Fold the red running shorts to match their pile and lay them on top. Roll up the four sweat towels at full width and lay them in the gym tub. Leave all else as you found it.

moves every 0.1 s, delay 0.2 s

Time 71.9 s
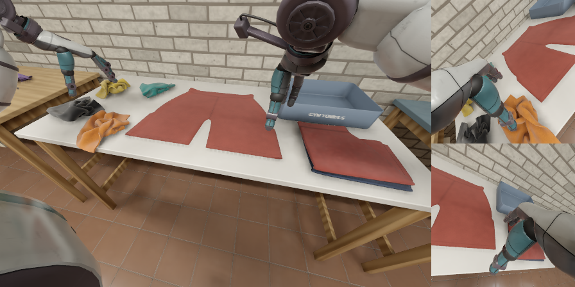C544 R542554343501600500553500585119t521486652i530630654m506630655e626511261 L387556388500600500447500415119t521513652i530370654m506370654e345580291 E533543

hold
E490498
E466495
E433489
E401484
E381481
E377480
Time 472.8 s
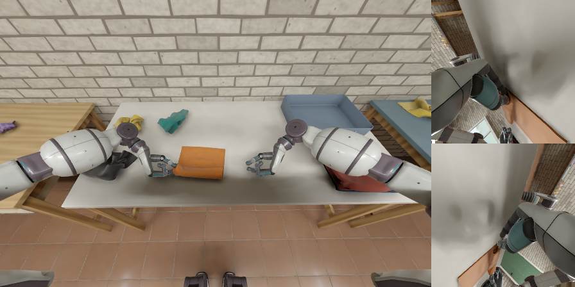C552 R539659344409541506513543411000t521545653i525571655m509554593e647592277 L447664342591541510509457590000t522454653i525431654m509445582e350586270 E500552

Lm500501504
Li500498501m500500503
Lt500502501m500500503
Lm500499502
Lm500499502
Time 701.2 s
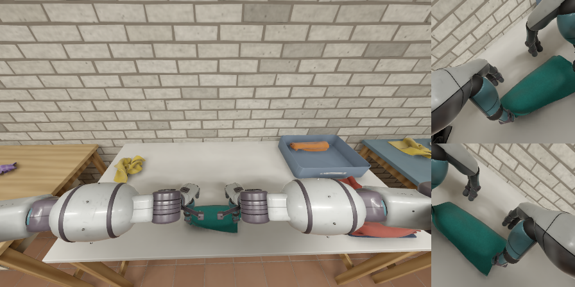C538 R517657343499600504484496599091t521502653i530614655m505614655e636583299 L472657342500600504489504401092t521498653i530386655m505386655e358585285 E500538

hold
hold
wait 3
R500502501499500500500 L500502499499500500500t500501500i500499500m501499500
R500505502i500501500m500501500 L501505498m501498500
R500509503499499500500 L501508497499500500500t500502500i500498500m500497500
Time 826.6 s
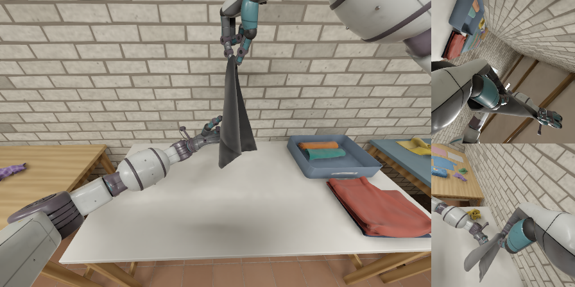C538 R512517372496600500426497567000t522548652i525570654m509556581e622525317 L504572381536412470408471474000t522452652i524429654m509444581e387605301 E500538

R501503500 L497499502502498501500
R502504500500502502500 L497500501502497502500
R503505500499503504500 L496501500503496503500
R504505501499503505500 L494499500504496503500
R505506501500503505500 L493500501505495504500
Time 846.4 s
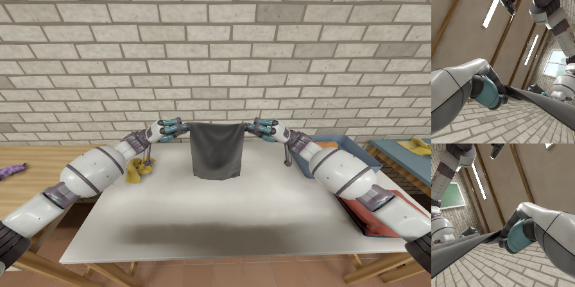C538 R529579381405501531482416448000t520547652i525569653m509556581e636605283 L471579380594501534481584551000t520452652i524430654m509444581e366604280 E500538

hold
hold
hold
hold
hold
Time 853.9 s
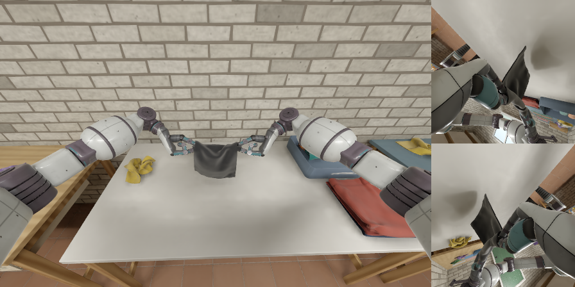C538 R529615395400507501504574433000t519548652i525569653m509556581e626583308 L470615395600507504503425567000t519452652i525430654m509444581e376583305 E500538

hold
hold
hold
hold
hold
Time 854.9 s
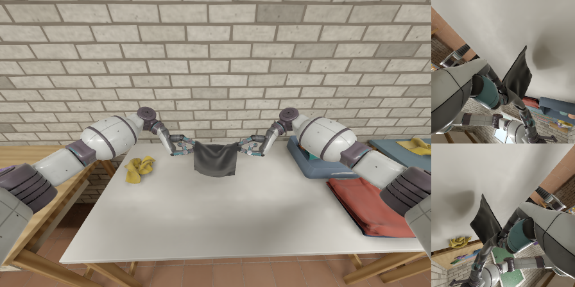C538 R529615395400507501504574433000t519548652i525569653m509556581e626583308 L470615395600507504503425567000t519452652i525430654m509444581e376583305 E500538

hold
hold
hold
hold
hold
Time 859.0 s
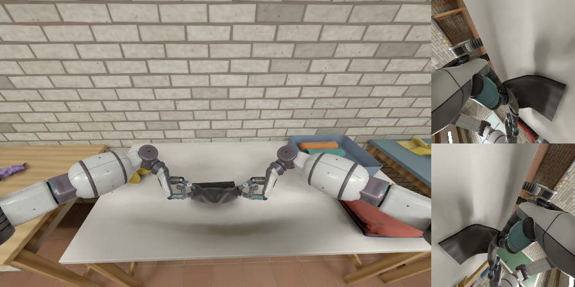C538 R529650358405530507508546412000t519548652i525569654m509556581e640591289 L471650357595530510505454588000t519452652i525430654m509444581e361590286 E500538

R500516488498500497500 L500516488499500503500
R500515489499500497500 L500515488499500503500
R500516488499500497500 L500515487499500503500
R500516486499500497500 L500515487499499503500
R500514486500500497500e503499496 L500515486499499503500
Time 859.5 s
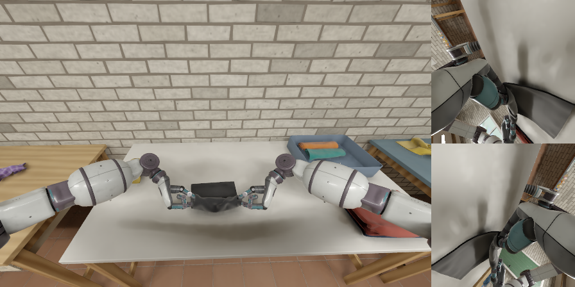C538 R529660350407536506510544411000t519548652i525569654m509556581e641593286 L471660349593536509508456589000t519452652i525430654m509444581e360592283 E500538

R499513486500500497500e504498496 L500514485499500503500
R499512487500500497500 L500512486500500503500
R500509491 L499508491
hold
L500500500
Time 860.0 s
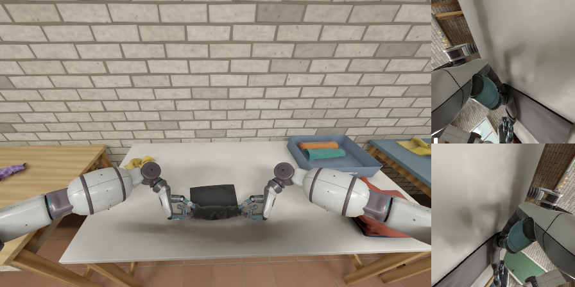C538 R529667344409540507512543410000t519548652i525569654m509556581e643593284 L471667343591540510509457590000t519452652i525430654m509444581e359594280 E500538

R500500500
hold
hold
R500499499
L500499499
hold
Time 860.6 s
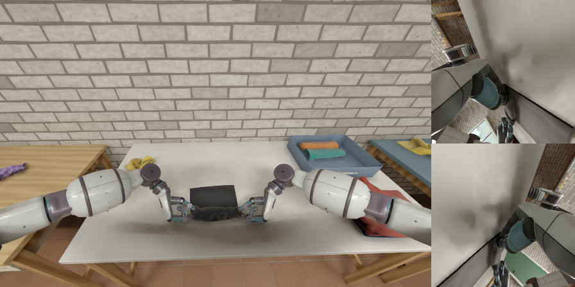C538 R529668343409540506513543411000t519548652i525569654m509556581e643593284 L471668342591541510510457590000t519452652i525430654m509444581e359594280 E500538

R501500500
hold
hold
hold
Ri500498500m500500501
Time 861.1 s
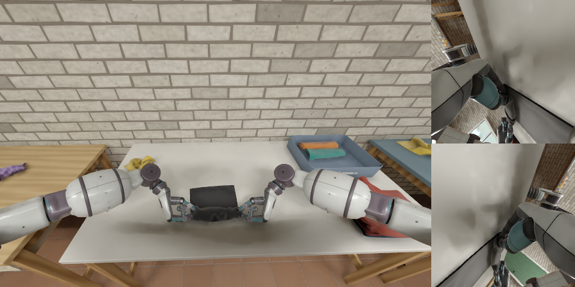C538 R529667343409540506513543411000t519548652i525569654m509556581e643593283 L471667342591541510510457590000t519452652i525430654m509444581e359593280 E500538

Rt502499501i500501501m500498504
Rt502496501i499503501m500499505
Rt502496501i499504501m500499509
Rt501496501i499504501
Rt501497501m500500506
Rt501497501i500503501
Ri500503500
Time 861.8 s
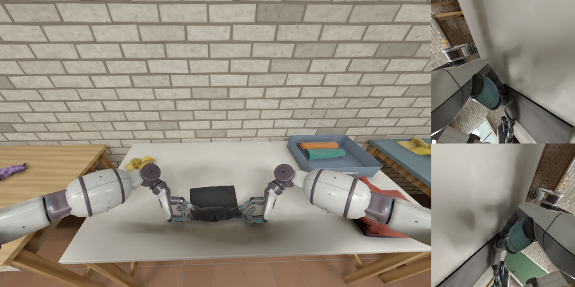C538 R529667343409540506513543411000t521544653i524572655m509554591e643593283 L471667342591541510510457590000t519452652i525430654m509444581e359593280 E500538

Rt500497500
Ri499504500
R502500500t500497501
R505500500
R507499500t500503500i500498500m500500498
R508499500t500505498i501496499m500499496
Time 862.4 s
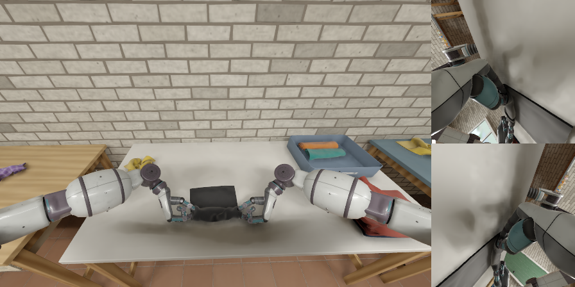C538 R530667343409540506513543411000t522544653i524573654m509554593e643593283 L471667342591541510510457590000t519452652i525430654m509444581e359593280 E500538

R510499500i501495499
R511499500t500502499i500498499m500500496
R511499500t499495502i499504502m500501503
R511500500i499505502m500500503
R512499499m500500503
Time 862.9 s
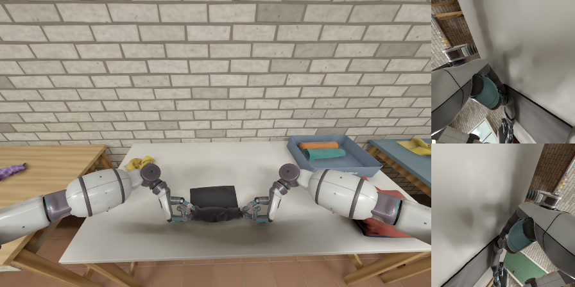C538 R535667343409540506513543411000t522548652i525569653m509554588e645592281 L471667342591541510510457590000t519452652i525430654m509444581e359593280 E500538

R511499499m500501502
R509499500
R506500500
R504500500
R503500500
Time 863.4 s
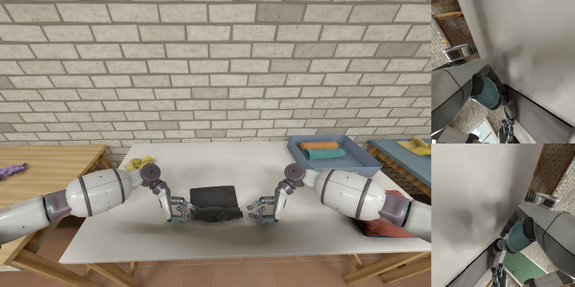C538 R540666343409540507513543411001t521543654i524573655m509555593e648590279 L471667342591541510510457590000t519452652i525430654m509444581e359593280 E500538

hold
hold
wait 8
R502488501512495498500
R503476501524490495500
R501474502528488494500
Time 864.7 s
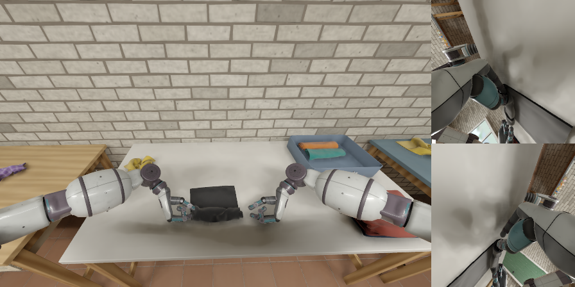C538 R541666343409541506514544411001t521543654i524573655m509555593e649589278 L471667342591541510510457590000t519452652i525430654m509444581e359593280 E500538

R497480501528487494500e511480493
R494484501527487494500
R491485502527488493500
R488489500527488493500
R486489500527488492500
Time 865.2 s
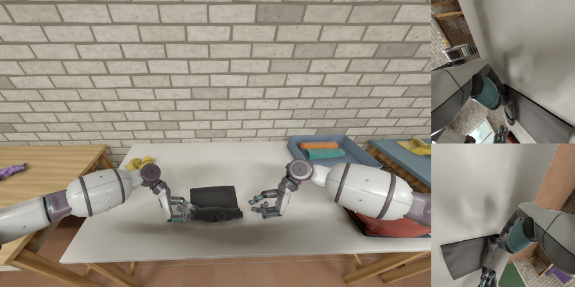C538 R541656344411545507534577446001t521543654i524573655m509555593e655580275 L471667342591541510510457590000t519452652i525430654m509444581e359593280 E500538

R485492500527487492500
R485495500526486491500
R484498500525485490500
R481499500525483489500e494505508
R478500500525482488500e491507513
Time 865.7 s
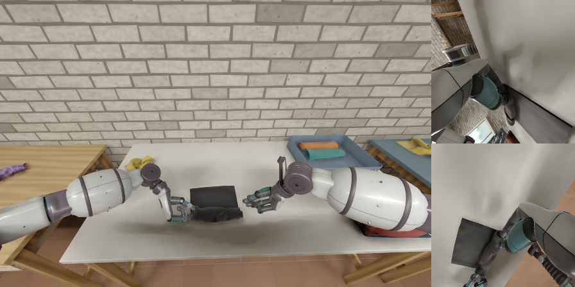C538 R534651344416553510553585499001t521543654i524573655m509555593e656579273 L471668342591541510510457590000t519452652i525430654m509444581e359594280 E500538

R477500500524482487500
R475501500523481486500
R474501501522480486500
R473503500520479486500
R473505500519479487500e483511518
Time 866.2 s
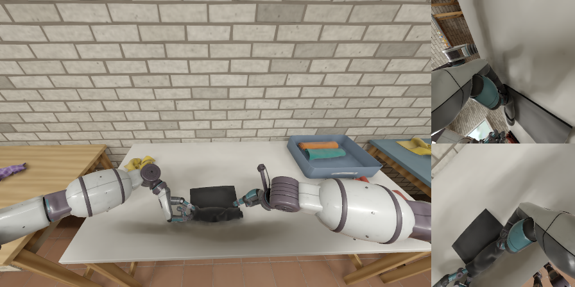C538 R523651344426567509560559554001t521543654i524573655m509555593e651583279 L471667342591541510510457590000t519452652i525430654m509444581e359593280 E500538

R472508500518478488500e483509518
R470513499517476488500e482510517
R469518498516476488500e481512517
R470519498514477490500e482510516
R481513498508485494500
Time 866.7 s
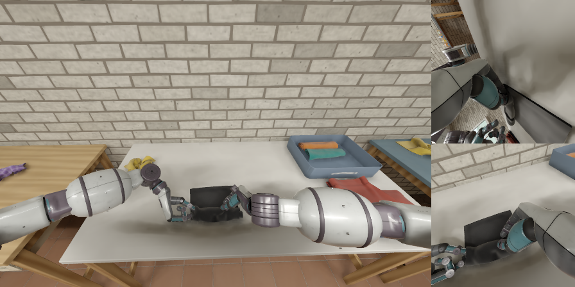C538 R509655343441580506538521590001t521543654i524573655m509555593e641589289 L471668342591541510510457590000t519452652i525430654m509444581e359593280 E500538

hold
R500501499
hold
hold
hold
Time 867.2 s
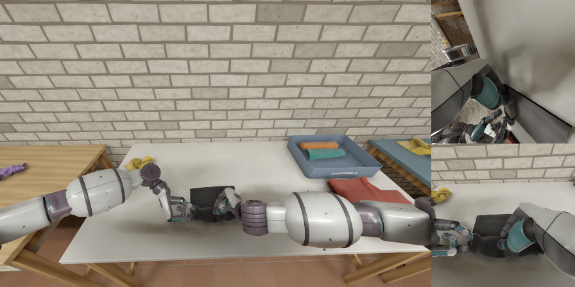C538 R501660342448585505518506598001t521543654i524573655m509555593e636591294 L471667342591541510510457590000t519452652i525430654m509444581e359593280 E500538

hold
R500501501
hold
hold
hold
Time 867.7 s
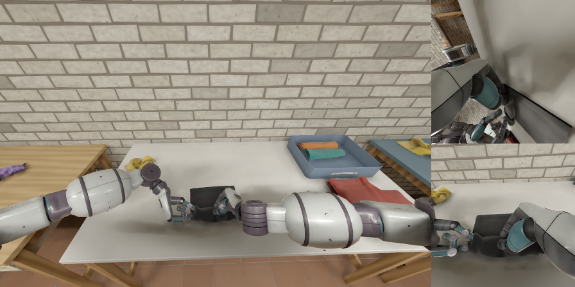C538 R501661343447585505518506598001t521543654i524573655m509555593e636592294 L471667342591541510510457590000t519452652i525430654m509444581e359593280 E500538

R500501500
R500503500
R500505500
R500505500
R500505500
R500505500
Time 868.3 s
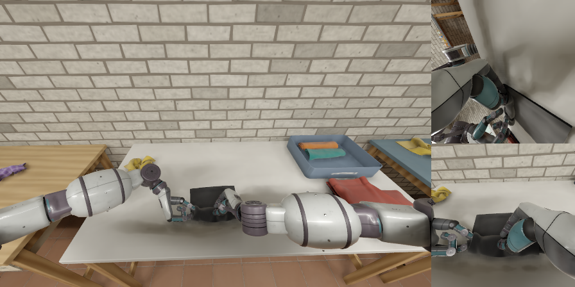C538 R501662343447585504518506598001t521543654i524573655m509555593e636592293 L471667342591541510510457590000t519452652i525430654m509444581e359593280 E500538

R500506500
R500505500
R500505500
R500505500
R500505500
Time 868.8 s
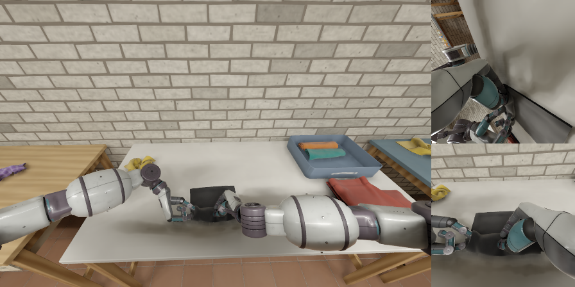C538 R501665343447585505518506598001t521543654i524573655m509555593e635594293 L471667342591541510510457590000t519452652i525430654m509444581e359593280 E500538

R500505500
R500505500
R500506499e499500501
R500499500
R500497500
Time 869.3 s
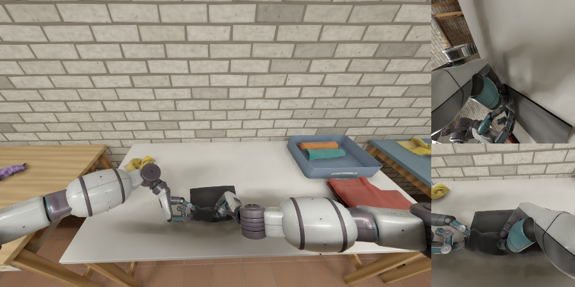C538 R501667343447585505518506598001t521543654i524573655m509555593e635595292 L471667342591541510510457590000t519452652i525430654m509444581e359593280 E500538

Ri500501500
hold
Ri500500499
hold
Li500501500
Lt502501501i500499501m500502504
Lt502504501i499498501m500501505
Ri499501501 Lt502505501i499497501m500501510
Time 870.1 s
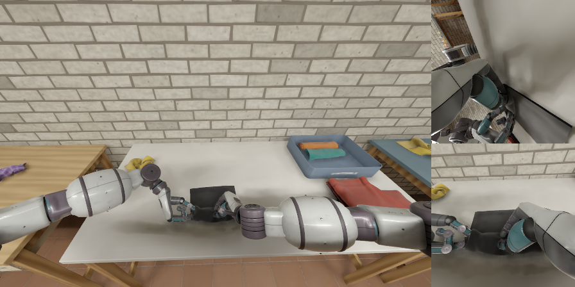C538 R501667343447585505518506598001t521543654i524573654m509555593e635595293 L471668342591541510510457590000t519452652i524430654m509444581e359594280 E500538

Lt502505501
Li499496501m500500506
Lt501504501
Lt500504501i499495501
hold
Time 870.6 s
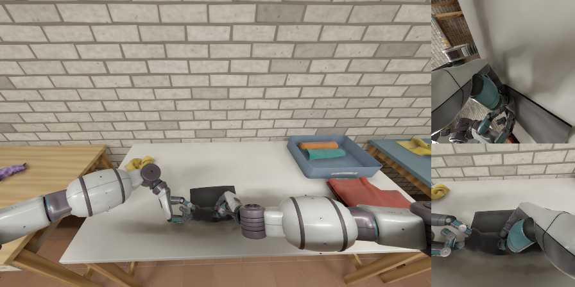C538 R501667343447585505518506598001t521543654i524574655m509555593e635595293 L471668342591541510510457590000t522455653i524429655m509446592e359593280 E500538

L499500500t499505501
Ri500499500 L498500500i499495501
L496500500
L494500500
L491499500
L489499500
L488499500t499505501
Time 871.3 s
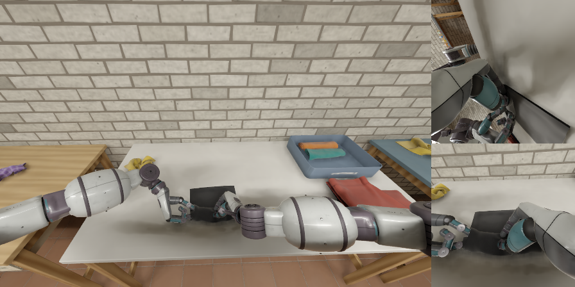C538 R501667343447585505518506598000t521543654i524573655m509555593e635595293 L470667342591541510510457590000t522456653i524427655m509446593e358593279 E500538

L488499500
L488499500i499496501
L489500500
L490500500
L491499500
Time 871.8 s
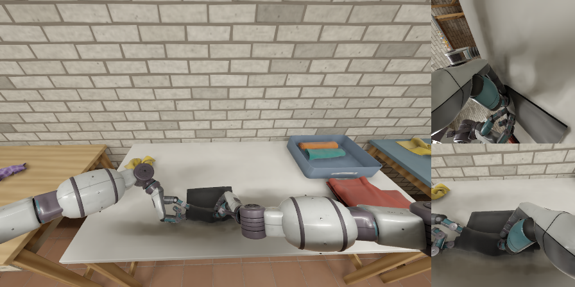C538 R501667343447585505518506598001t521543654i524573655m509555593e635595293 L464667342591541510509457590001t521458653i524426655m509446593e355591277 E500538

L493499500
L494500500
Rt500500499 L496500501t500503501
hold
Lt500502500
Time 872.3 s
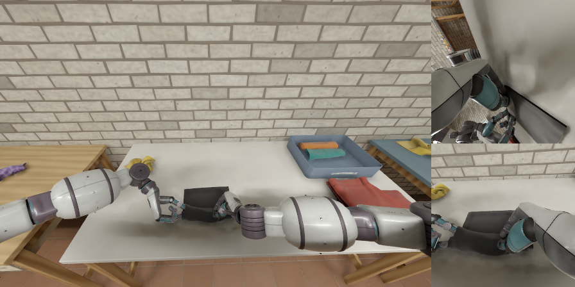C538 R501667343447585505518506598001t521543654i524573655m509555593e635595293 L459667342591541510510457590002t521458653i524426655m509446593e354590275 E500538

Li500498501
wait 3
R500501500 Lt500502501i499498500
R500502500
R500502500 Li499499500
R501502500t499500501
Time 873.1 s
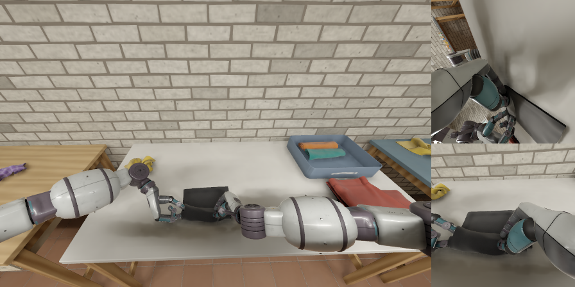C538 R501667343447585505518506598001t522543653i524573655m509555593e635595293 L459667342591541510510457590001t521458653i524426656m509446593e354590275 E500538

R501502500 Lt501501500i500499500
R500502500i500501500
R500502500
R500502500 Lt500501500i500498500
hold
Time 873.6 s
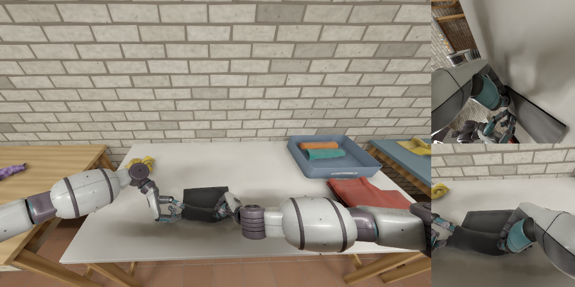C538 R501668343447585505518506598001t521543654i524573655m509555593e635595293 L459667342591541510510457590001t522458653i524427655m509446593e354590275 E500538

hold
Rt500501499
Lt499501500
Rt499500499 L499500500i499499500
L498500500t500498499i500502499
Rt499500500i500500499 L497500500t501494499i501505499m500500497
L495500500m500501496
L494499500
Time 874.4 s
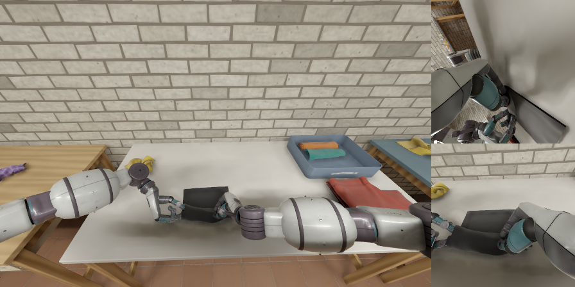C538 R501668343447585505518506598001t522543653i524574655m509555593e635595293 L459667342591541510510457590000t521457653i524427654m509446593e354590275 E500538

L493499500i500502499m500500496
L493500500i500501500m500500496
L492500500t499506501i499495501m500499504
Ri500499501 L492499500m500498505
L492499500
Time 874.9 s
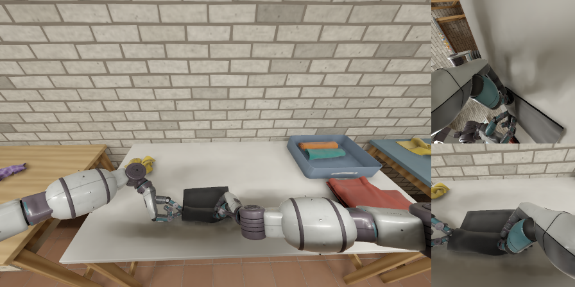C538 R501668343447585505518506598001t522543653i524574654m509555593e635595293 L455666342591541510510457590000t522452652i525432653m509446587e353590274 E500538

L492500500m500500502
Rt499500500 L493500501
L495500501
L497500500
hold
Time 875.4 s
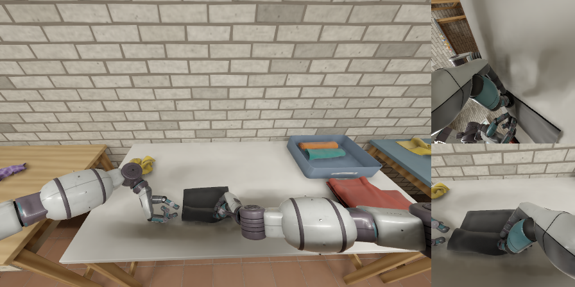C538 R501668343447585505518506598001t522543653i524573655m509555593e635595293 L451666342591541510509457590001t521457653i524426655m509445593e351588272 E500538

hold
Rt498500501 L500500500
hold
hold
Rt499500500
R500497500 L498494502506503501500
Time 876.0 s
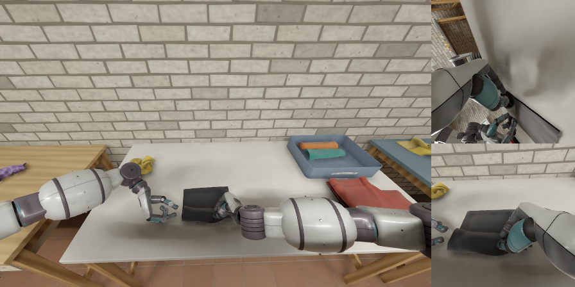C538 R501668343447585505518506598001t521543654i524573655m509555593e635595292 L450666342591541510510457590001t521457653i524426655m509446593e351588272 E500538

R500491500500500499500t499500499 L494482504517508503500
R500486501i499500499 L493475505525512504500e486477492
R500485500500499499500t500500499i500500499 L496479504527513505500
R501486501500498498500t501500500 L500485504527513506500
R501487503500498497500 L502487505527513506500
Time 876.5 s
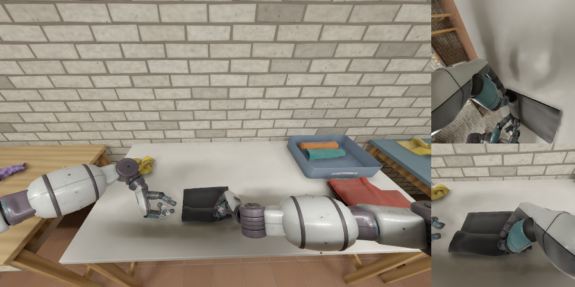C538 R501665343448585505518506598000t520543653i524573655m509555593e635594293 L448660343590542509520440577001t521457653i524426655m509446593e347583269 E500538

R500488504500498497500 L502488505526513507500
R500489505500498497500i500500501 L502490504526513507500
R500490506500497496500 L502491504526513508500
R500490508500496496500 L503492504525514509500
R501490511500496495500 L504493506525515509500e497493497
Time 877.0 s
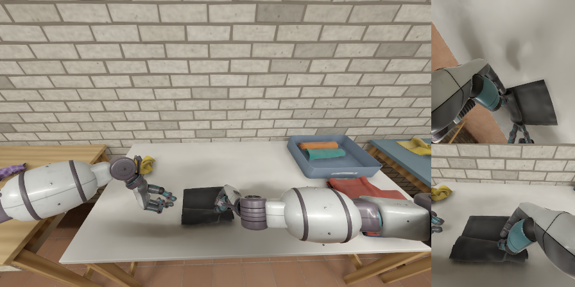C538 R501658344452588503515505599001t521543653i524573655m509555593e635589296 L448653345587549509544416531001t521457653i524426655m509446593e343576264 E500538

R502490514500496494500 L504495507524517510500
R501491515500495494500e495483513 L505495508524518512500
R501493515500495494500e495484513 L506495509524520513500
R501494514500495494500e495486511 L508495510523522514500
R501496514500495494500e495489510 L509496511521523515500
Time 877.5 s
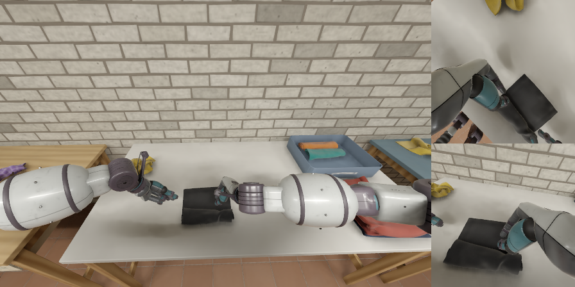C538 R502653350461592500507503600001t521543653i524573655m509555593e634582301 L450650349578562508562425477001t521457653i524426655m509446593e341573263 E500538

R502495515501496494500e495488510 L509496512520523516500
R502497514501496494500 L509498511517522515500
R502497513501495495500 L510498511514521514500
R502497513501495495500 L509499511512520514500
R502498512500496494500 L509500510510520513500
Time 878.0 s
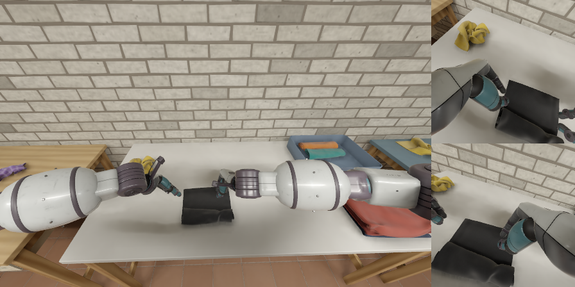C538 R503651358471596498499502600001t521543653i524573655m509555593e630576307 L454648355560580504557461428001t521457653i524426655m509446593e344574268 E500538

R502498513501496494500 L509500510509519512500e507497514
R503499513501496494500 L509501510508519512500
R503500513501496494500 L510501511507519513500
R503499513501496495500e494489508 L510501511505518513500
R503499513501496495500 L511501510504516512500
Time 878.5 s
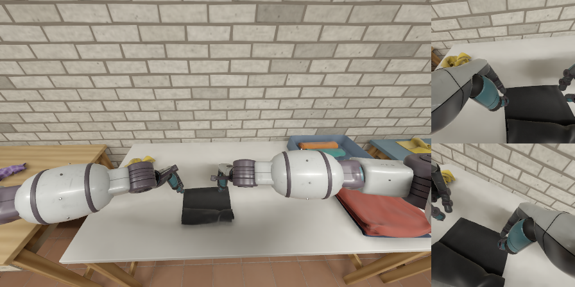C538 R505650365482598498491501600001t521543653i524573655m509555593e628572311 L458649361539592500531487406001t521457653i524426655m509446593e348574276 E500538

R503499511501497496500 L507502507503512509500
L503501504
R500500501500499499500 L500500501501501501500
hold
L500500499500500500500
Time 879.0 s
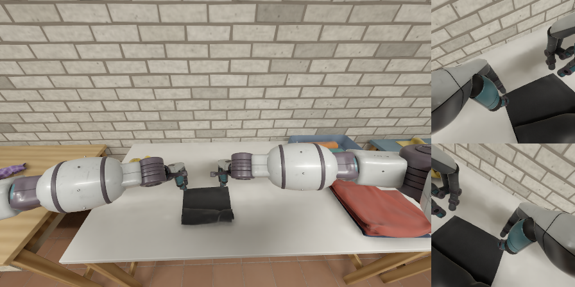C538 R506650370489599498485500599001t521543653i524573655m509555593e625568314 L461650365521598498508497400001t521457653i524426655m509446593e352574283 E500538

Lt500502501i500497501m500500501
Lt500513503i500484504m499499512
Lt500528503i502468503m498488537
Lt501541501i503460500m497454556
Lt501541497i505468498m498429546
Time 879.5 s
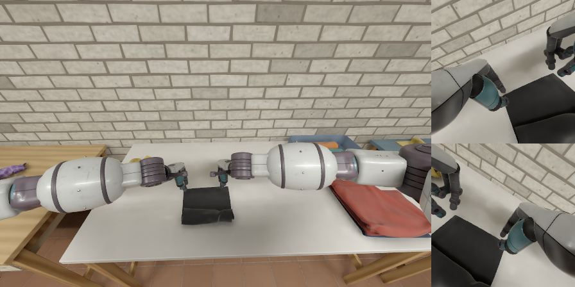C538 R506650370490599498484500599001t521543653i524573655m509555593e625568314 L461650365521598499508497400007t521461654i524421656m509446596e352574283 E500538

Lt500529495i504480497m499438522
Lt500516496i503487496
Lm500489499
hold
Ri500501500
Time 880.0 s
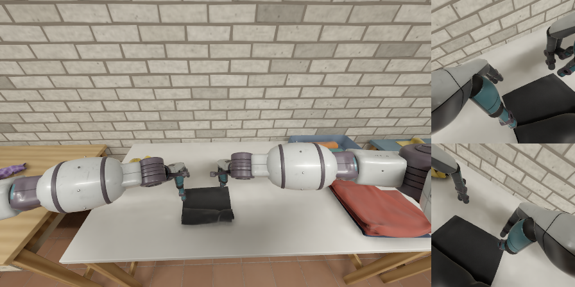C538 R506650370490599498484500599001t521543653i524573655m509555593e625568314 L461650365521598499508497400118t522513652i529377655m506372655e352574283 E500538

Rt500494502i500509502m500500505 Lm500499500
Rt500477503i500524503m499505525
Rt501465502i502536502m497532551
Rt501458499i504541498m497562553
Rt500464496i505526497m497562533
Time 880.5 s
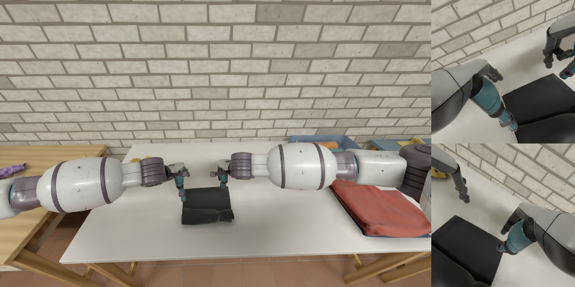C538 R506650370490599498484500599023t521530656i524590658m509556610e625568314 L461650365521598499508497400119t522514652i529376655m506370654e352574283 E500538

Rt500478496i504518496m501540510
Rt500489497i502510497m501517500
Rm501511500
Rm500507500
Rt500503501i501501500m500501500 Lt500497501i500496499m500502500
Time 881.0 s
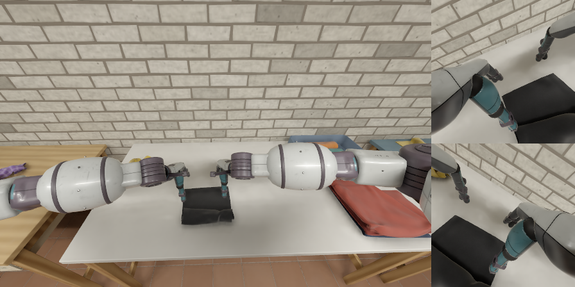C538 R506650370490599498484500599119t522487652i529627655m506626655e625568314 L461650365521598499508497400119t522514652i529376655m506370654e352574283 E500538

Rt500501500i501502499m500500499 L501500501t500498500i500495498m500501500
R500501501t499503501i500501500 L501501502t499500500i500497499
R501501502i500499500m500498500 L501501503500501501500t499498500i500499499m500502500
R501502503500500499500t500502501i500498501m500499501 L501502504500501502500t500497501i500497499m500501500
R501502504500499498500t500504501i500495501m500495501 L501502505500502503500t500494501i500500499m500504500
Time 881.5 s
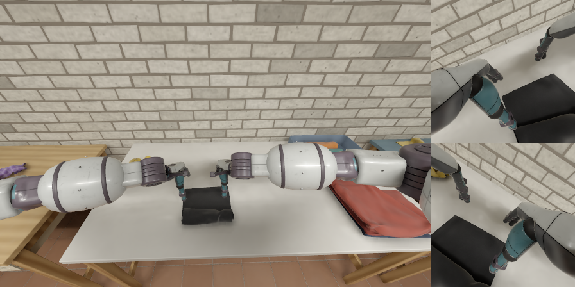C538 R506650371490599498484500599119t521489653i530628654m506629654e625568314 L461650366520598499508497400119t521513652i529376655m506371654e353574284 E500538

R501503505t500504501i500497501m500498500 L502503506500502503500i500500499m500505500
R502503506500499499500t500512503i500493502m500496500 L502503507501502503500t500494500m500506500
R502504506500499498500t500501500i500500499m500499500 L502503507501502503500t500495500m500506500
R502503505t500502499i500497499m500496500 L502503507500502503500t500495500i501499498m500506500
R501503505501499499500t500503498i500496498m500493499 L502504507500502503500t500495500i501502498m500506500e506497509
